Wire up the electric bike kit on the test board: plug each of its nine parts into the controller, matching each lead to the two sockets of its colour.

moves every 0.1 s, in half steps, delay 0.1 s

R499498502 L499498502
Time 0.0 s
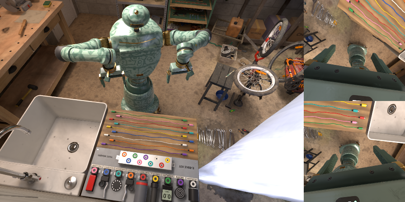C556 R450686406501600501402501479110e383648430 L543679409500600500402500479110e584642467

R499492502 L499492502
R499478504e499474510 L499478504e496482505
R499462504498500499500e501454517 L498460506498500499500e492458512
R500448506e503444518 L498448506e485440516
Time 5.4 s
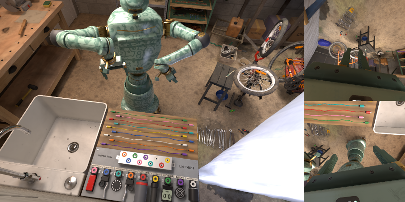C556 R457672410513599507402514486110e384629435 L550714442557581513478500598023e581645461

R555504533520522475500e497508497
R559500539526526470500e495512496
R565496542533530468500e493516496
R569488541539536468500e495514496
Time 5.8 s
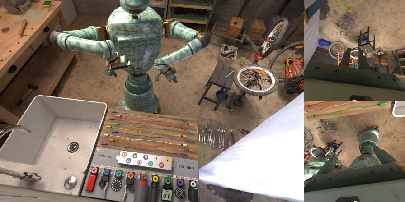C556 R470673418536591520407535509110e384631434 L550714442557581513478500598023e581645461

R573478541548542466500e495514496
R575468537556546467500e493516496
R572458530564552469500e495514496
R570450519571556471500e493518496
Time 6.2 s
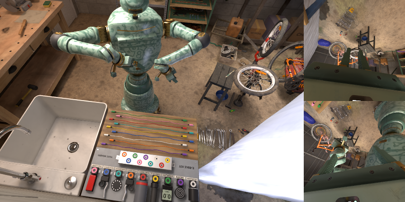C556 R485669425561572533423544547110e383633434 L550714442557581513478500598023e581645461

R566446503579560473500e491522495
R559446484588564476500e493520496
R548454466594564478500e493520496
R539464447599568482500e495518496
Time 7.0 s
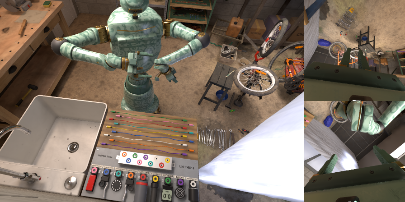C556 R506654411599513501507443582110e382640432 L550714442557581513478500598023e581645461

R488574413578572505500e516510488
R473588421572572509500e518506489
R459598435569572514500e522500490
R444604456565570519500e524500490
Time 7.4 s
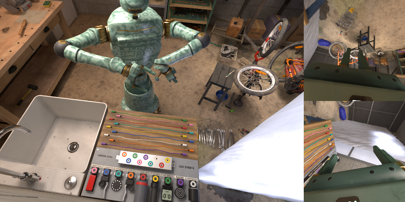C556 R503673390584532457541410512110e387641429 L550714442557581513478500598023e581645461

R432608476560568524500e522504490
R422610495557568527500e522504490
R414602514551564532500e521500492
R412592530544558536500e526500491
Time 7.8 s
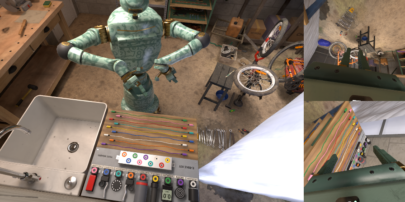C556 R490694386554564445546423456110e390642427 L550714442557581513478500598023e581645461

R410578542539554539500e523500492
R410562550534546539500e523500494
R412550557531542543500e521502492
R417534554527536543500e523502492 Le500498500
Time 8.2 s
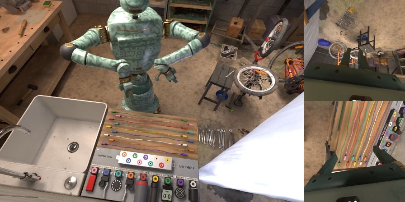C556 R470712394512589455537454419110e394643425 L550714442557581513478500598023e581645461

R423520554521528542500e519500491
R433510551518524539500e519500493
R441502545516520536500e516500494
R446498540513514533500e518502495
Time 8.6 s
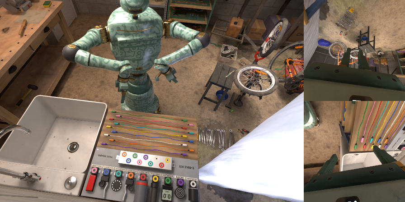C556 R454717406476593472527479406110e398643424 L550714442557581513478500598023e581644461

R457492531510510530500e512502495
R463492526509508526500e516500496
R470490522508504523500e511498497
R478490518507502519500e511500497
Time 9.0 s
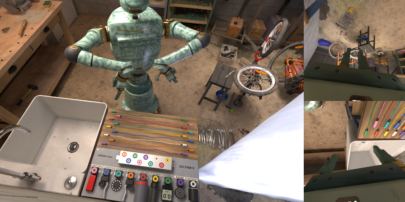C556 R443716413454587483522493403110e400644423 L550714442557581513478500598023e581645461

R483492514504502514500e505504497
R487494509503502511500e505504497
R490496505502500507500
R494498505501500504500
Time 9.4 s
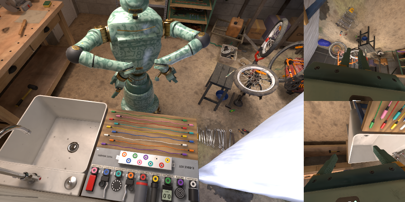C556 R439715416444582487521499402110e402644423 L550714442557581513478500598023e581645461

hold
hold
hold
R500498500
B501501499
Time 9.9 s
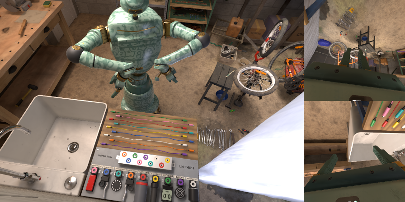C556 R439715417442581487521500402110e403644423 L550714442557581513478500598023e581645461

B504502497
B506503496
B508505495
B510506493
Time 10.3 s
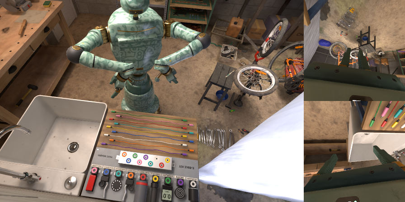C556 R439715415442581488520500402110e403644421 L551714439557581512480500598023e582645458

B512507491
B514508490
B515508489
B517509488
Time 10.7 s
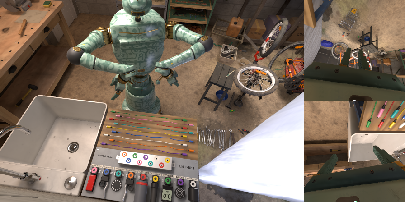C556 R441714411442581490517500402110e405644419 L553714431558581510483500598023e585645450

B519511487
B520512486
B521512485
B523513484
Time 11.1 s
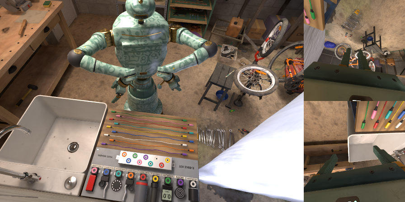C556 R442714406442581492514500401110e406644415 L555714422558581508486500599023e587645441

B524514483
B525514483
B525514483
B526514482
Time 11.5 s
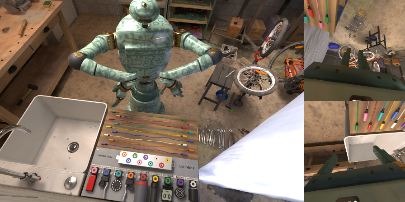C556 R444714398441581495508500400110e409644410 L558714408558581505491500600023e591645426

B526514481
B526515481
B526515482
B526514482
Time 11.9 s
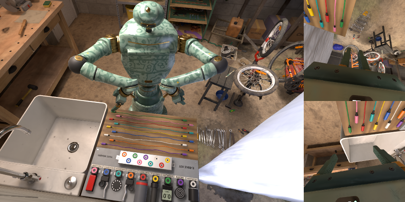C556 R446714389441581499502500400110e411644402 L560714392559581501498500600023e594645405

B526514482
B525514482
B524514483
B523513484
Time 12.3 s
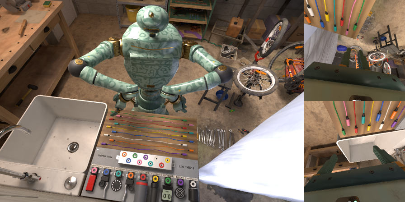C556 R446715381441581502496500400110e413644396 L560714377559581498503500600023e596645389

B522512485
B521512485
B519511486
B518510487
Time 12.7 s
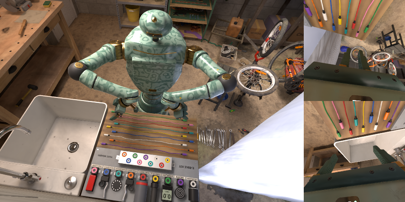C556 R447715374441581505492500400110e414644391 L560714365558581495508500600023e596645375

B517510489
B515509490
B513507491
B511506492
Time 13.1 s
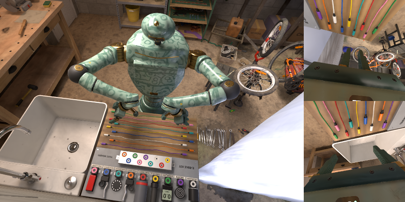C556 R447715370441581507489500401110e415644388 L560714357558581494511500599023e596645367

B508505494
B506504496
B505503497
hold
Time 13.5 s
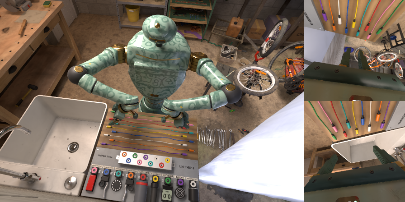C556 R447714367441581507487500401110e415644385 L560714353558581493513500599023e596645362

hold
hold
hold
hold
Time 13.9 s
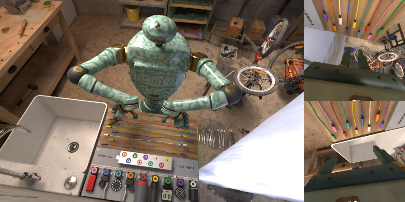C556 R447714367441581508487500401110e415644385 L560714353558581492513500599023e596645361

hold
R493520510501500504460 L501520511499500496500
R485542521502500509460 L502542521499500489500
R481560528503500518460 L502562528497500480500
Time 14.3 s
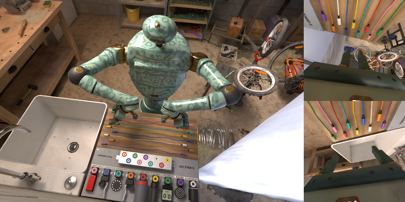C556 R446719369439579508487500401071e416646384 L561719355561579492513500599023e594647359

R478570531503500526460 L503572532497500474500
R478570531502500528461e540550470 L503572532497500474500e428550483
R481566528503498524500 L502568528497500476500e433554488
R488552519504498516500 L502552521497500482500e452544494
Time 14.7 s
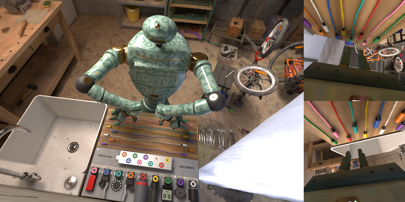C556 R441733375426566510487500401023e422654379 L561733361574566491513500599023e582654356

R492536512502500509500 L502534513498500491500
R498520508 L502522507
R499510502 L499512504
hold
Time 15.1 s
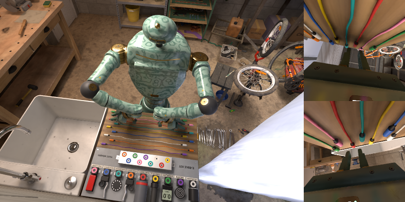C556 R440740377422561510487500401023e426661377 L562740363578561490513500599023e574662355

hold
R501500502
hold
hold
hold
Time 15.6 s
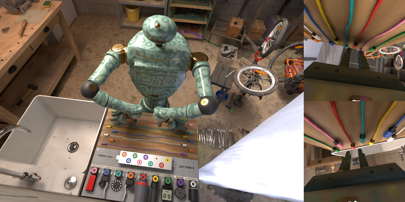C556 R440741377422562510487500401023e426662377 L561741363578562490513500599023e574662355

R493508502 L508510500
R487516502 L515518498
R487518502 L513520498
R493518502 L508518500
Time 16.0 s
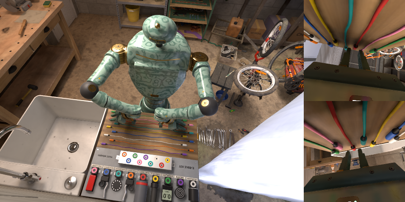C556 R438743378422562510487500401023e425663377 L563743363578562490513500599023e576664355

R498514501 L504512501
R498508499 L502508501
hold
hold
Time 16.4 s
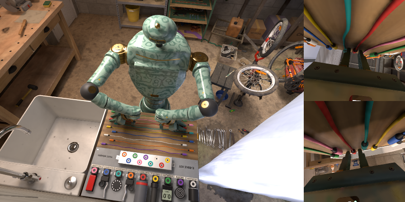C556 R437746378422562510487500401023e424666378 L564746363578562490512500599023e577667355

R501500502498500499477 L499498502498500499477
hold
hold
R500498500 L500500500
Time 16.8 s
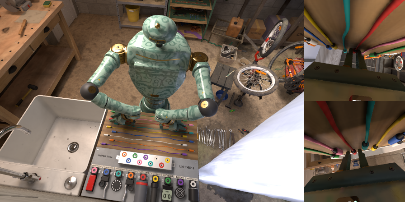C556 R437746378422562510487500401023e424666378 L564746363578561490512501599012e576667355

hold
hold
R500496500 L500496500
R502476499501502498500 L498476499501498502500
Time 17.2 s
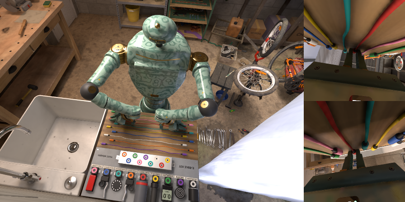C556 R437746378422562510487500401011e424666378 L564746363578561490512500599011e576667355

R506452495500504494500 L495452496502496507500
R509438490496510484500 L494438492501490517500e543450504
R513432483495516475500 L493432489501484525500e566450509
R513436477494520471500 L493436483502480530500e569458514
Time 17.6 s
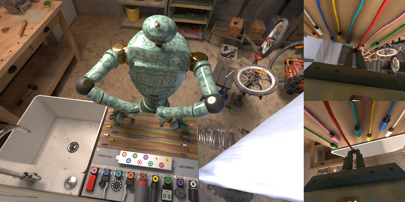C556 R439735376429569513482499402011e420658380 L563735361572569495507501600011e581659356

R513444470494522471500 L492444477502478530500e570470517
R514452460492522472500 L493452469500478529500e563478519
R517456451489524474500 L495454461496476528500e557484519
R517458443489526474500 L497458453496474526500e549488519
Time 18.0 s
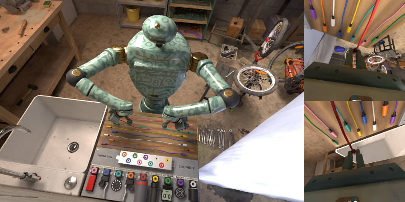C556 R442723368449584519465500406011e410650387 L561723355555584505490500600011e597651359

R517460436488528476500 L497460447494474525500
R519462430488528478500 L496462443493474525500
R520466427487528480500e506502495 L497466441493472523500
R519466422485528481500e511504491 L496466436491472522500
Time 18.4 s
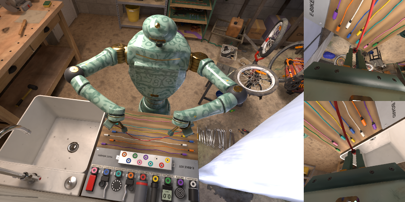C556 R446714353469593520446501416011e409648388 L560714343535593511470500595011e606649363

R520468420484528483500e516504488 L497466434489472522500
R523466417482528482500e524500484 L497466434487472521500
R526468414480528484500 L493468433487472521500
R530470413478526483500 L487470433485474521500
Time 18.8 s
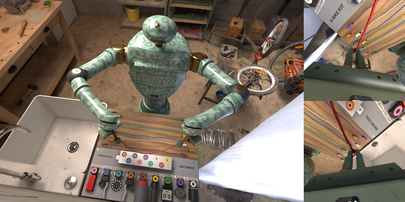C556 R452706332489599512427500432011e415648384 L558706326514599509447499585011e609649364

R537470411476524482500 L481470432483476522500
R549470406474520482500 L469470435480480525500
R562474406470514481500 L460474438476484526500
R573480411468506480500 L447478447476492526500
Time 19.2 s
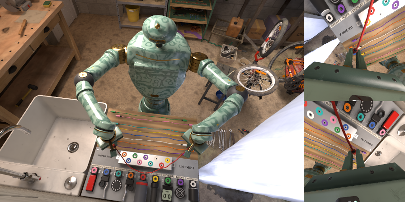C556 R460700314503600498418501443011e422649380 L553700313497600499435499576011e607650364

R581486418468500480500 L433484459476500526500
R589494426468492480500 L421492470475508528500
R592502438468484480500 L418500482476514526500
R590516443471482479500 L419512486477516527500
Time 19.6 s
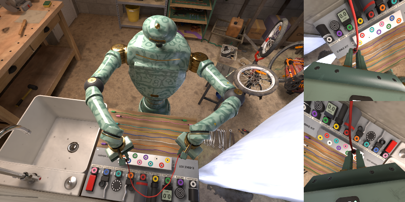C556 R478697297518595476419501441011e434653375 L538698304477596482436499577011e605653362

R584532448471484479500 L424530490477518529500
R564562461475488480500e512552495 L440558492479514527500
R544586478478492483500e491562502 L459582498482510524500
R522598490483496487500e481568507 L477596501489506517500
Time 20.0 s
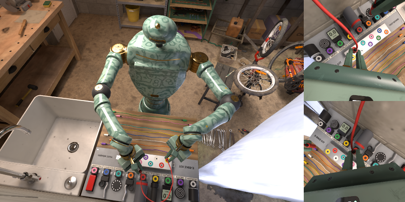C556 R494710286537584460426500433011e440665373 L523709301454584470445500584011e606669362

R509598498488498490500e483564509 L491596503492502512500
R505582504492498493500 L496580505493502508500
R503558505495498496500 L498558506
R501534504 L501536504498500501500
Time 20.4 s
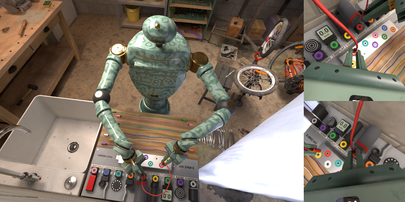C556 R495726285541579455426500433011e438675374 L522726301449579467446500584011e607679364

R499520502 L501520502
hold
hold
hold
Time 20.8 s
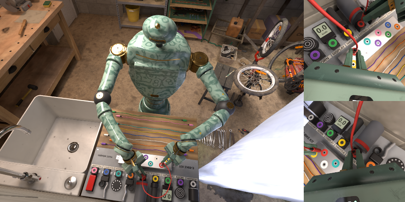C556 R495730286542579455426500432011e439678374 L522729301448579467446500584011e608682365

hold
hold
R501498502 L499498504
hold
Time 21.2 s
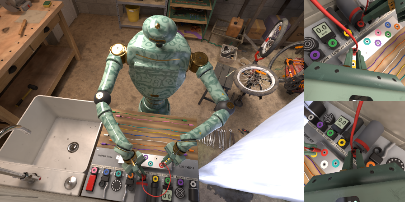C556 R495730286542579455426500432011e439678374 L522729302448579467446500584011e608682365

hold
L500498500
hold
hold
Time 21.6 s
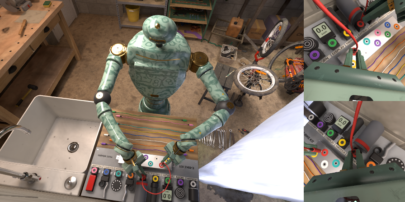C556 R495730286542579455426500432011e438678374 L522729302448579467446500584011e608682365

hold
R499504502 L495504503
R500510500 L493510504
R500510500 L495510503
R502506501 L498508501
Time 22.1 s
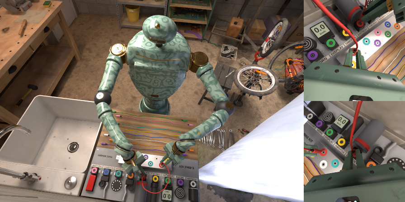C556 R495732286542579455427500432011e439679374 L521731302448579467446500584011e607682365

R501508502 L499508502
R499512502 L499510502
R500518500 L499518502
R500526500 L499526502
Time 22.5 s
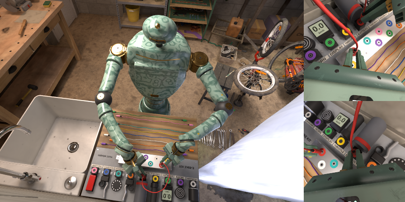C556 R495734286542579455426500432011e439680375 L521733302448579466446500584011e606683365

R499534502 L501536502
R500540500502500501500 L499542502
R500538500 L499540502
R499530502 L499532502
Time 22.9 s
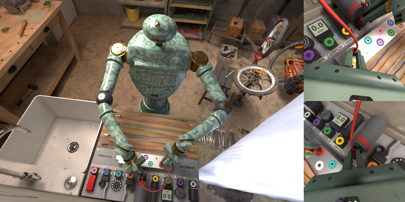C556 R495736286543577453426500433011e440683375 L521735302447577464446501584012e606686365

R501514502 L499516502
R501498502 L499498502
R499494502 L499494502
hold
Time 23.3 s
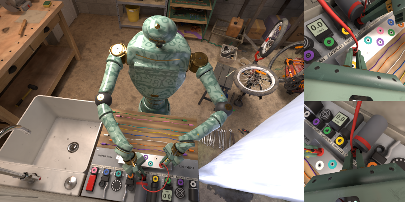C556 R495736286542579455426501432011e439682375 L521735302448579467446500584011e606685365

hold
hold
hold
hold
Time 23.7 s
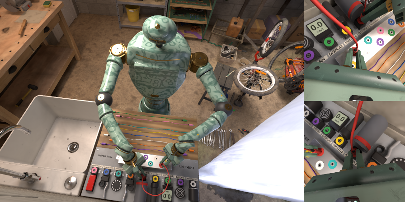C556 R495736286542579455426500432011e440682375 L521735302449579467446500584011e606685365

hold
hold
hold
hold
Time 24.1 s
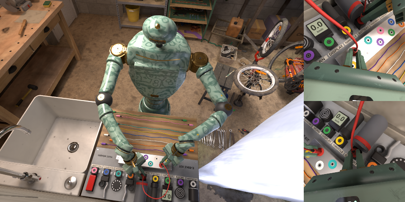C556 R495736286542579455426500432011e440682375 L521735302449579467446500584011e606685365

hold
R499494502500500500512 L501494502499500502512
hold
R501496504
hold
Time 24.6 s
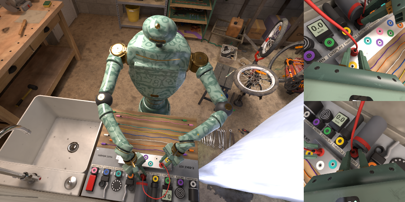C556 R495735285542579455426500432023e440681375 L521734302448579467446500584023e606684365

R494490507 L507492506
R485468516e461478505 L517470513
R477444527501500502500e448460505 L523442520503500497500
R474424532505500504500e452450507 L529422523507502490500
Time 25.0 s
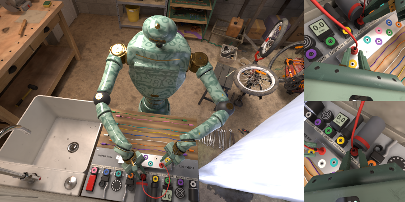C556 R494732287542579455426500432023e436679375 L522731303448579467446500584023e609683366

R476410530512494510500e472440502 L523418520509506484500
R480404525518486518500 L514422515513512479500
R479408527523482521500 L511428514516518474500
R475416534522480523500 L510430516517520472500
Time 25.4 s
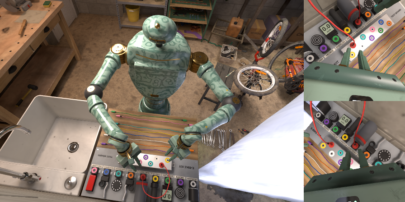C556 R488711294536586465431500428023e431663375 L528712307458587476452500587023e608667363

R467432547522480525500 L516436524515520471500
R456454562521482527500 L524446532513518470500
R450476571521482527500 L530462540513516470500
R447490572521482527500 L534476548512516468500
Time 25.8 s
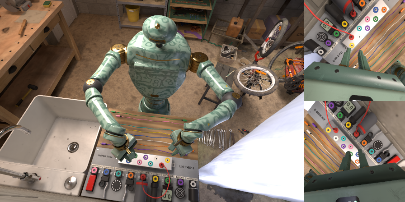C556 R481699303524595482441500419023e431655375 L531701312473596489463500593023e604658361

R447502572521484529500 L536492553512516468500e496458505
R449508572518484530500 L538504553510516467500
R450512571518484530500 L538514549510516467500
R450520569518486530500 L534524546510514466500
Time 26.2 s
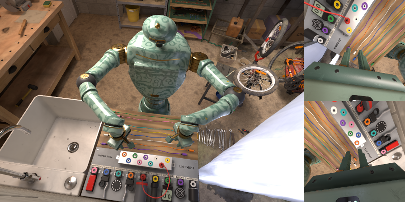C556 R470698319505600497452499412023e424649379 L539698322496600498475501597023e603649362

R451526567517486532500 L532530545508514465500
R453530567517484534500 L531532543506514466500
R456532564515486534500 L528536540506514466500
R458536563513486533500 L526538537506514466500
